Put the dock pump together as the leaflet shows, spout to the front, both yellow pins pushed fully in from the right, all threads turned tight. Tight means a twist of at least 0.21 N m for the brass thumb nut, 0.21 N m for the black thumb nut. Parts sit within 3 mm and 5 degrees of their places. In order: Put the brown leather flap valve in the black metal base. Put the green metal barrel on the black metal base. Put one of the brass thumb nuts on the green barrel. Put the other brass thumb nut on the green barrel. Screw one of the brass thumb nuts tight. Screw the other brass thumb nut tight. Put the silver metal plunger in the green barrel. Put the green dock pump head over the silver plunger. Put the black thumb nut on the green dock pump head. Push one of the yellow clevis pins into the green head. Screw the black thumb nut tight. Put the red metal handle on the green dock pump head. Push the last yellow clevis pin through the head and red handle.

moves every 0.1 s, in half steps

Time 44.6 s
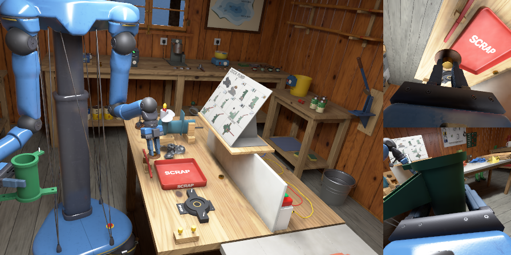C524 R365673483600501502502500400077e329654557 L472678556521594473579500561024e411653628

hold
hold
hold
hold
hold
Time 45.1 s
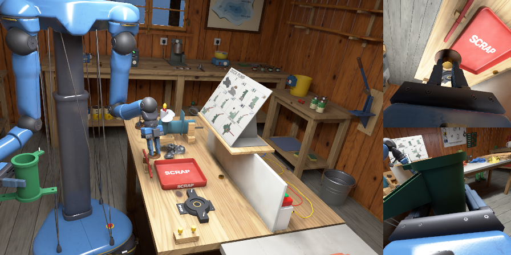C524 R364673483600501502502499400077e329654557 L472678556521594473579500561024e411653628

hold
R501490504500500500500 L525508483500496500500
L551516461500490500500
L567522446500488500500
L576526440500486500500
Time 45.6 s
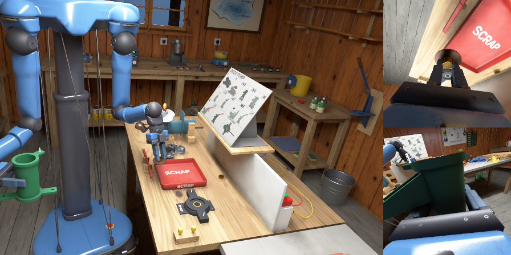C524 R365673484600502502502499400077e329654557 L482681548522594475576500566024e419654619

L579526438497486499500
L578526436497486499500
R499488503 L578524436499486498500
L579524438499484498500
L579526438500484500500
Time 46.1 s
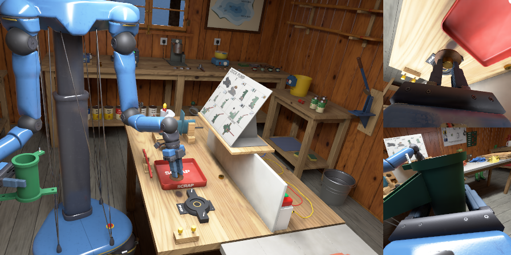C524 R365673483600502502502499400077e329654557 L504689530526594478566500576024e436651601

L578526436500486500500
L578524436497486499500
L574524441497486499500
L560518453499488498500
L545512466499492498500
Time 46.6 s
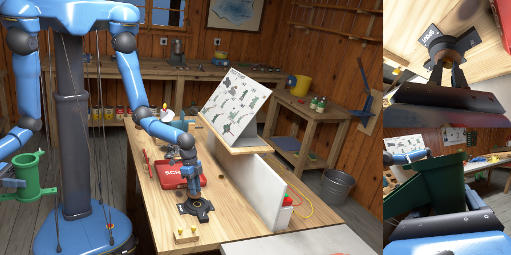C524 R365673483600502502502499400077e329654557 L524697513528594481555500583024e453641583

L524506482
hold
hold
hold
hold
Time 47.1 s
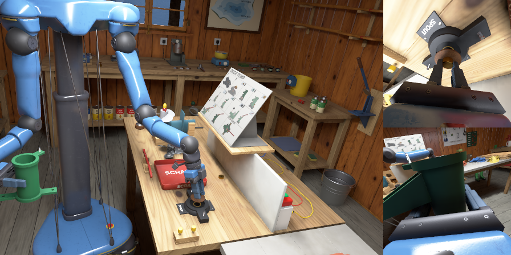C524 R365673483600502502502499400077e329654557 L527698510529594481554500584024e455638580

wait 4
L499496503
hold
L499496503
hold
hold
L499514503500498500500
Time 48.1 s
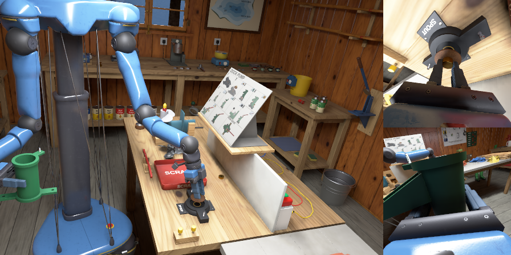C524 R365673483600502502502499400077e329654557 L527697510529594481554500584024e455638580

L501530502
L501530502
L499524503
L499518503
L501514504
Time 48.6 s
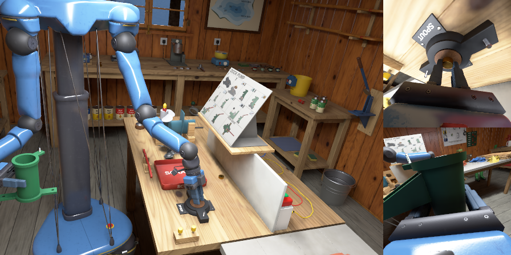C524 R365673483600502502502499400077e329654557 L527705510529594482553500585024e456637579

hold
hold
hold
L499502503501500502524
hold
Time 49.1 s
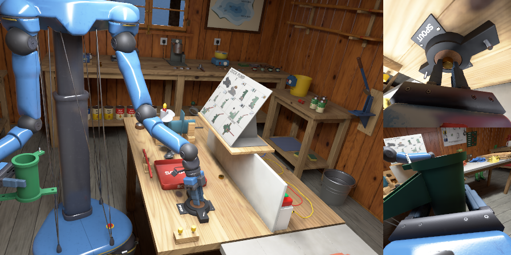C524 R365673483600502502502499400077e329654557 L527706510529594482553500585024e457637579

hold
hold
hold
hold
L499492503
L493466507
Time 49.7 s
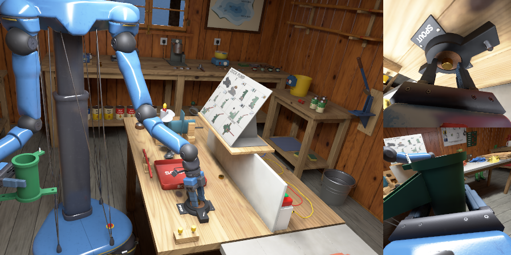C524 R365673483600502502502499400077e329654557 L527707510528594482553500585046e457637579

L483434514497500499500
L463414524493500497500
L447416533490500492496
L435422536488500489500
L429426537485500488495
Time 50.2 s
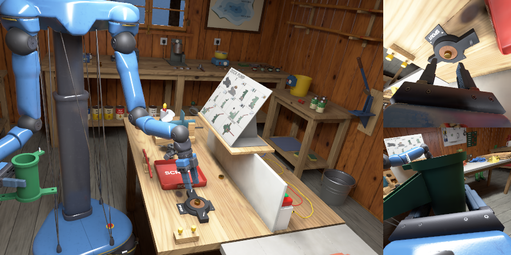C524 R365673483600502502502499400077e329654557 L516686516534591476553503584048e445646590

L426426540482500488500
L424426541482500488500
L424426541482500488500
L428428540484500487497
L441440534486500490500
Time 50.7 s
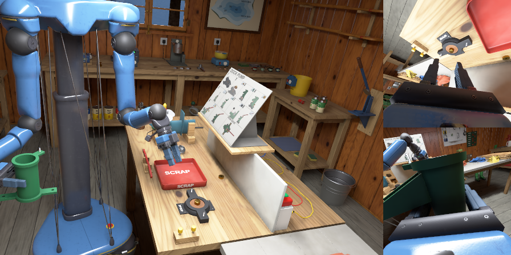C524 R365673483600502502502499400077e329654557 L496667526544581462554509584040e428653607

L454456525488500493500
L476476514
L493492507499500498500
hold
hold
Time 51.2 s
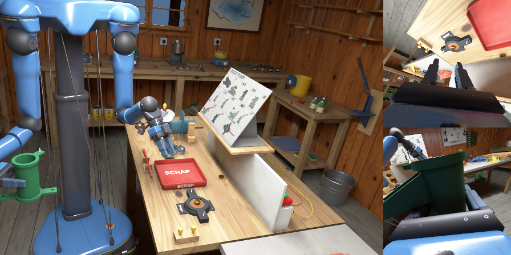C524 R365673483600502502502499400077e329654557 L490661529547578458555512583040e424654612

B499500501
B495503508
B488509522
B479515538
B471520552
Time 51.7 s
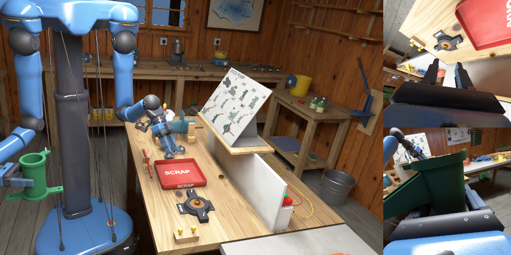C524 R372674488600502508508500400077e333654561 L494661541550578462549511586040e424654622

B466524561
B463526566
B462526568
B463524566
B467521559
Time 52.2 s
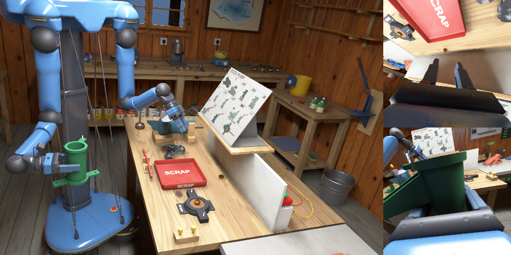C524 R401673520595502532532499405077e344654579 L506661602557578475526512596040e417654661

B473518549
R496492498 B481513536
B489508521
hold
hold
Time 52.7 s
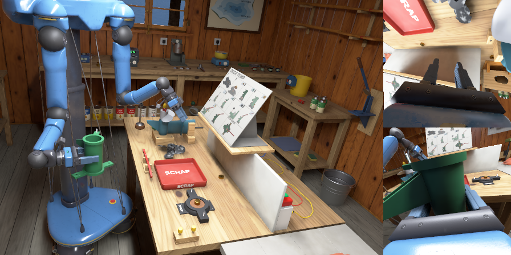C524 R410673537590502543543499410077e347654588 L505661630560578481515512598040e410654678

hold
hold
hold
hold
R497488507 L508498533505506511500 B500500500
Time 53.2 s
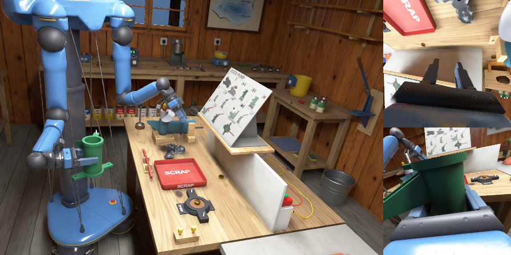C524 R410673535590502543543499410077e347654587 L505661629560578482515512598040e410654677

R498492501502500499500 L520498559511512524500
L530502578511516531500
L537506593510518534500
R501488504 L541508602504520528500
L542510604498520518500
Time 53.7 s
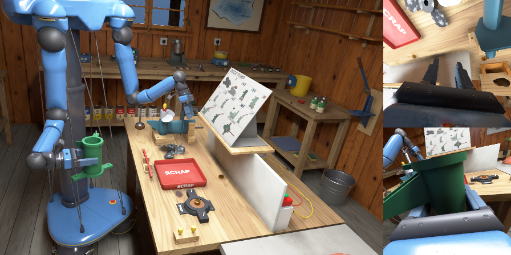C524 R410674534590502543543499410077e347654587 L514662650535592481528509596040e427651676

L547516601496516508500
L555520593496514501500
L562526586496514493500
L567532580495512489500
L575540573497510485500
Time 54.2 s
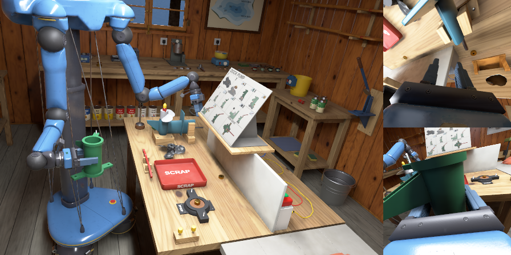C524 R410674535590502543543499410077e347654587 L530669674531591472542514590040e438647684

L577548566499510484500
L576558560502510484500
L570568555503510483500
L556580545503510483500
L539588537503510483500
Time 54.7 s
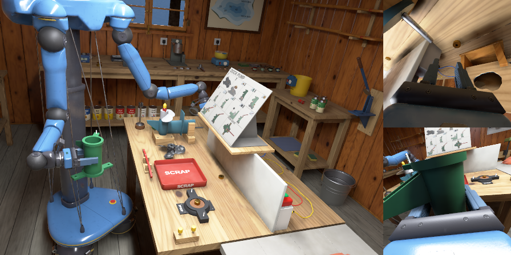C524 R410674535590502543543499410077e347654587 L549687690540586468552507585040e448642690

L518578524504510485500
L501562516505506489500
L496534508504504495500
hold
hold
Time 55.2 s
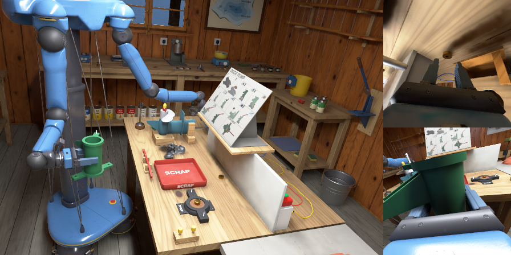C524 R410674535590502543543499410077e347654587 L551700694544584468558500582040e448642692

hold
hold
hold
R522482519503494498500 L507516496
R545474535503490498500 L513530491
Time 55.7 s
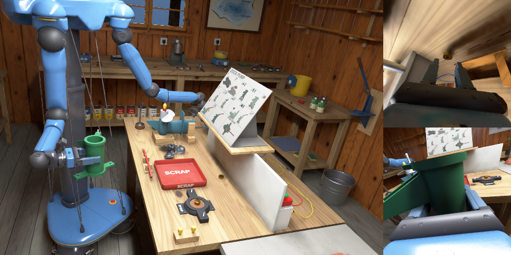C524 R413673537589502546546500411077e347654587 L552702692544584469558500582040e449642692

R559470545503486498500 L517534489
R565468548501484497500 L518532491
R566466550501484497500 L516530492
R563466547503486498500 L513524494499498498460
R550470539503488498500 L505512497
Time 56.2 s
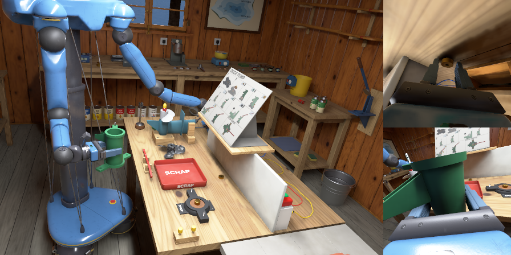C524 R432667550582501557557500418077e348654587 L557711690545584468557500582040e456637692

R537476531502490496500 L500500500500500500500
R518482517
R503486505502498499500 L497498502
hold
R497488502
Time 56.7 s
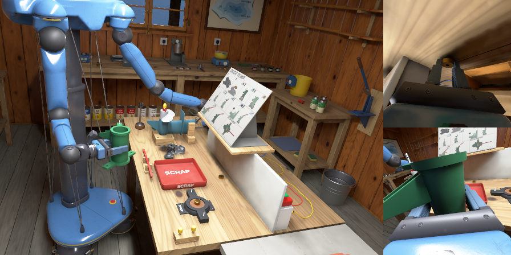C524 R435666552580501560560499420077e349654586 L557711689545584469557500582028e456637692

hold
hold
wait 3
L497494502
L490472507
L484444513
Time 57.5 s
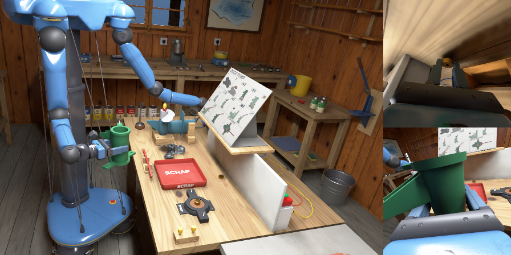C524 R436666553580501560560499420077e349654586 L556707690544584469557500582028e454638691

L488420510
L494404506
L499394503
L503392501
L506392498
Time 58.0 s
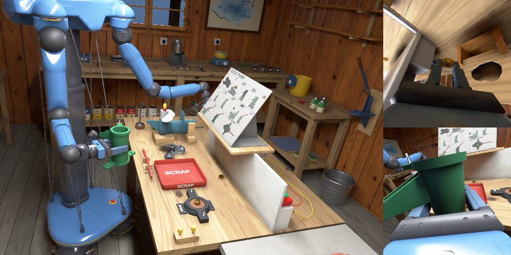C524 R435666553580501560560499420077e349654586 L555680691545584469557500582028e451641691

L506390498
L504390499
L503394498
L502412499
L501434502
